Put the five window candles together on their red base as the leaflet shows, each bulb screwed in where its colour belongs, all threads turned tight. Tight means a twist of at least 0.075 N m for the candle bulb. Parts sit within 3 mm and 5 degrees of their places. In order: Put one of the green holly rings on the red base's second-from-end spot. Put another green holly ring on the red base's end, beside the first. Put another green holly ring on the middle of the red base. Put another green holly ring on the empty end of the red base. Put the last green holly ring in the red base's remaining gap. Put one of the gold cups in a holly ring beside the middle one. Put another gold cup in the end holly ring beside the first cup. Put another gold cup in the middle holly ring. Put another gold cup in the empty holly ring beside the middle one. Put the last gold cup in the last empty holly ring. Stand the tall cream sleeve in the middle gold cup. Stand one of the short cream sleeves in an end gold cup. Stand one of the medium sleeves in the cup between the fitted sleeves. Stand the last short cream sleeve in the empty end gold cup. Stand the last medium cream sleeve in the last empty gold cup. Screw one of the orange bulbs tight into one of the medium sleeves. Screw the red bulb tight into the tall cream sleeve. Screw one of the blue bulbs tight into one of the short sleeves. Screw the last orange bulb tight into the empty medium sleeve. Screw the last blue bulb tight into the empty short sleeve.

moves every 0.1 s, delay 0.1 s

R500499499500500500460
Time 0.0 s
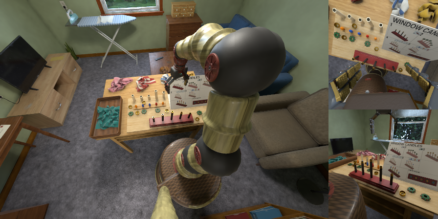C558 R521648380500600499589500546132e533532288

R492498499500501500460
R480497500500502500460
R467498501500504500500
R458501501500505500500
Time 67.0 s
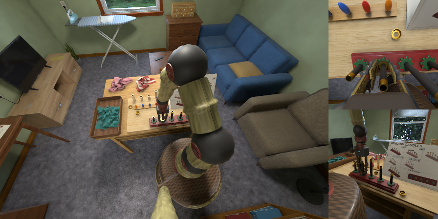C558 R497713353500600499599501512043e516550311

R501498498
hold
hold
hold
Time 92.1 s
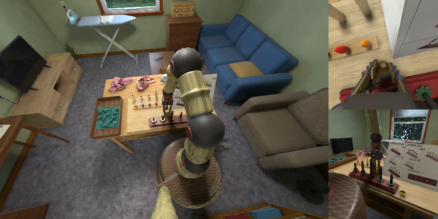C558 R506724379500600499600500495034e519563329

R501487499
R503474498500499500500
R511463493500498500500
R520460486500497500500
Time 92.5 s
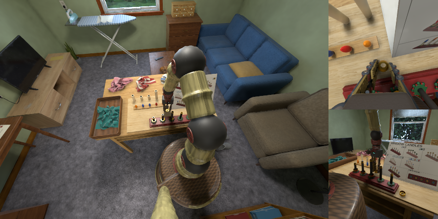C558 R507717379500600500600500496034e520560326

R528458483500496500500
R532457481499495500500
R534458479499494499500
R534458479499494499500
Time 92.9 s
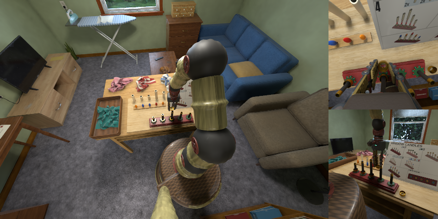C558 R518701372499600500600501502034e528548313

R532460480499495499500
R529463481499496499500
R524471484499496499500
R518478489499497499500
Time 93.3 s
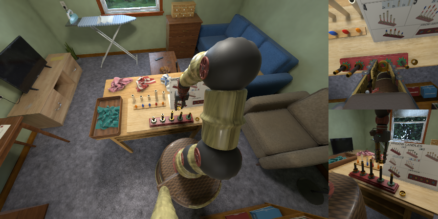C558 R530686365499600500600501509034e534539296

R511492493499497499500
R506501497
R503504498
hold
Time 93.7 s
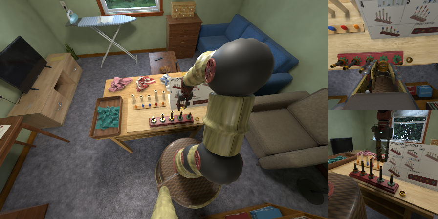C558 R534683363500600499599500512034e535537292

hold
hold
hold
R500499499
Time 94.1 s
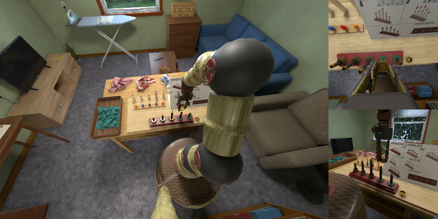C558 R534683362500600499599500512034e535537291

hold
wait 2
R501502492
R502505486
R502506485
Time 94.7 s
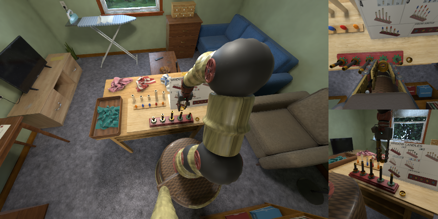C558 R534684361500600499599500512034e535537291

R501506490
R501507494
R500508498
R500507500
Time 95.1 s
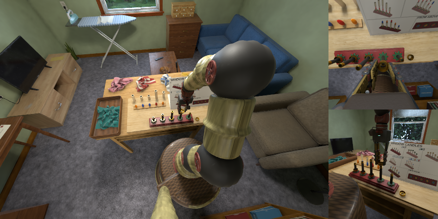C558 R535687358500600499599500512034e535538291

R500506500
R501503499
hold
hold
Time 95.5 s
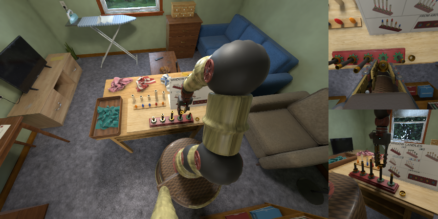C558 R535690357500600499599500512034e536539293

hold
R500499499
hold
hold
R500499499
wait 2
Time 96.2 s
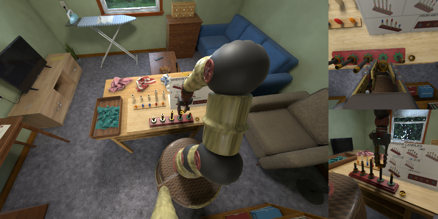C558 R535690357500600499599500512034e535539293

R500508499
R500519499
R500531499
R500535500
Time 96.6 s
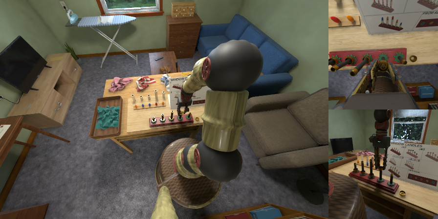C558 R534696358500600499599500512034e535540297

R501536499
R501531499
R500524498
R500516498501500500511
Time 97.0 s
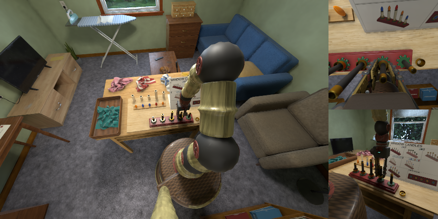C558 R535710357500600499599500512034e535547308

R500508499
hold
hold
hold
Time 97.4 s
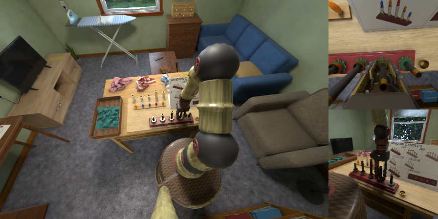C558 R535713357500600499599500512043e535550312

hold
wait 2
R501488498500495500500
R502479496500491500507
R507478489500487500500
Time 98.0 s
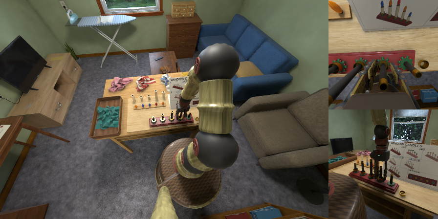C558 R535712357500600499599500514045e535549311

R512486480500484500500
R520495468500480500500
R527500460500477500500
R532503456500475500500
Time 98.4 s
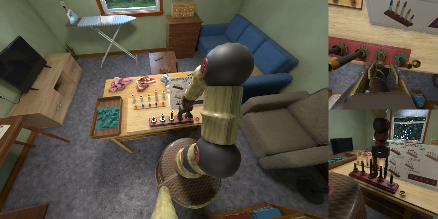C558 R539706350500600500593500536046e538544302

R534504459500474499500e514497486
R534504472499473499500e515500495
R535504489499472499500e516503504
R535504510499471499500e517507514
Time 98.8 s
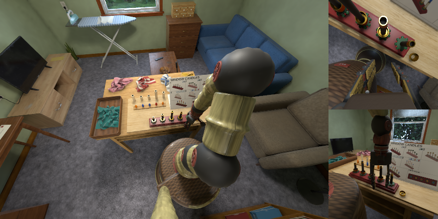C558 R552709335499600500574501567052e543543296

R535504526500472499500e518510522
R533503539500473498500e518512528
R531503544500475498500e516513531
R525503541500479499500
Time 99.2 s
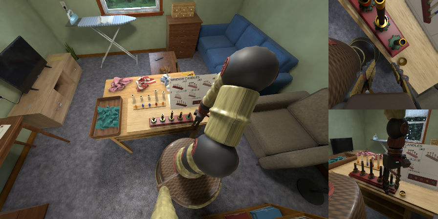C558 R566710344499600499543501590052e550546303

R520503533501483499500
R512506520501487499500
R506508510501490499500
R502507503
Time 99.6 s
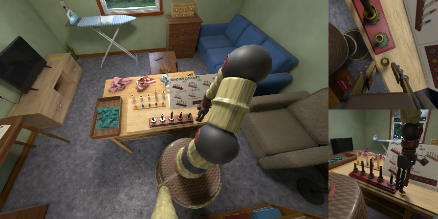C558 R574712357499600499518501598052e555551311

R500502500501498500500
hold
R500498499
hold
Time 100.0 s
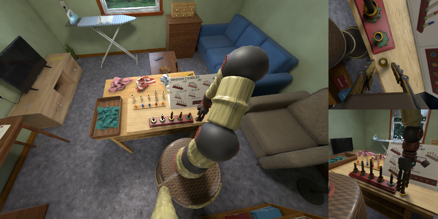C558 R574714358499600499513501599052e556552314

hold
hold
R499508499
R499518499
R499523498
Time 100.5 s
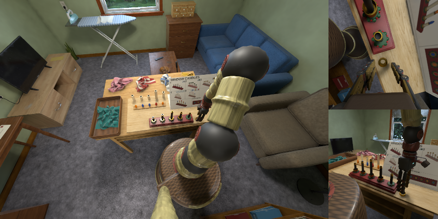C558 R574716359500600500513500599052e556553315

R500518499
R500509498
hold
hold
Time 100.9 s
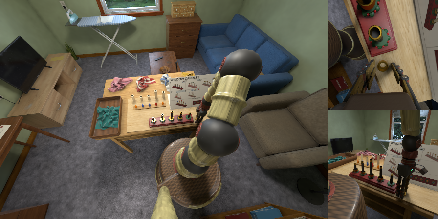C558 R574724358499600499513501599052e559558319

R499498499500500499472
hold
hold
R500499499
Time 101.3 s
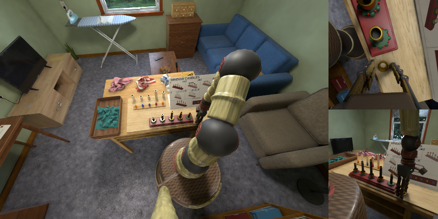C558 R574724358500600499513501599052e558558320

hold
hold
hold
hold
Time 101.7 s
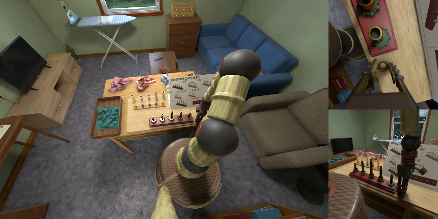C558 R574724358500600499513501599035e558558320

hold
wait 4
R499497499
hold
hold
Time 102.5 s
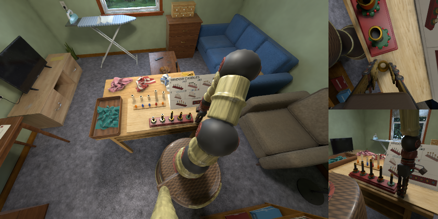C558 R574724358500600499513501599034e558558320

hold
R500487498
R500474498
R500458499
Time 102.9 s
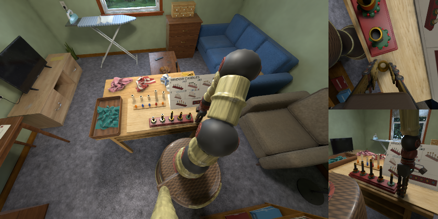C558 R574722358500600499513501599034e558557318

R499450499500502501500
R495446501500507501500
R490450502499516501500
R481459505499529500500
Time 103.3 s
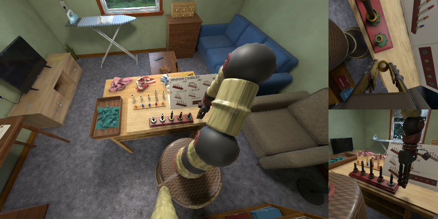C558 R574704358500600500517500599034e552546306

R473469508499541500500
R468479510500548501500
R467486510500550501500
R469490508500547501500
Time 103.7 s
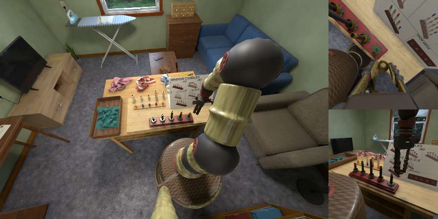C558 R564691362501600499563500578034e545540298

R473493506500543501500
R481500504501537501500
R490506502501530501500
R496506500500517501500
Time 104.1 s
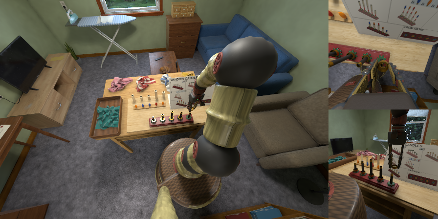C558 R554688365501600499596500528034e542540298

hold
R500498499500501500500
R500498499
hold
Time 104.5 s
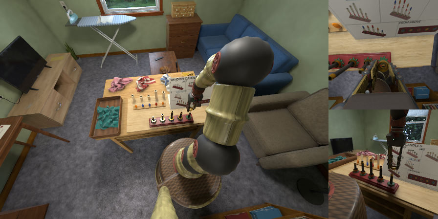C558 R553690365500600499599500513034e542540299

hold
hold
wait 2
R500501491
R501505485
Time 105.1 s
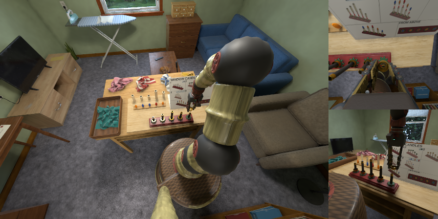C558 R553690365500600499599500513034e542540300

R502507483
R502506488
R500506493
R499507497
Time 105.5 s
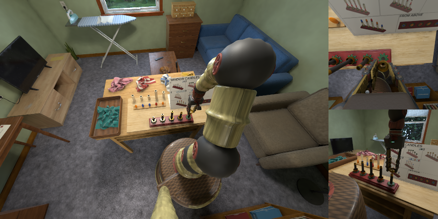C558 R554693360500600500599500513034e542540298

R499508499
R500507500
R500504499
hold
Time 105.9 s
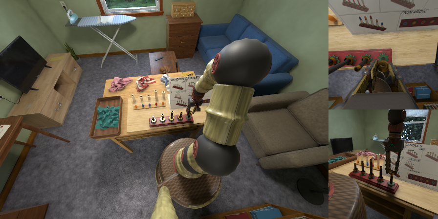C558 R553697359500600499599500513034e543542301

hold
R500500500
hold
hold
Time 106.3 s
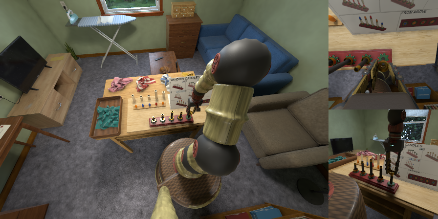C558 R553697360500600499599500513034e543542301

R499500499
R499500498
R500500498
hold
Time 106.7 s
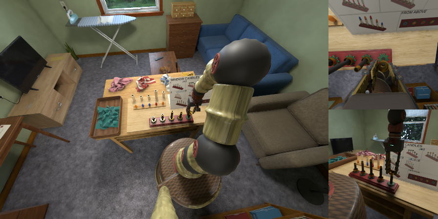C558 R553697360500600499599500513034e542542301

R501500498
hold
R502500499
hold
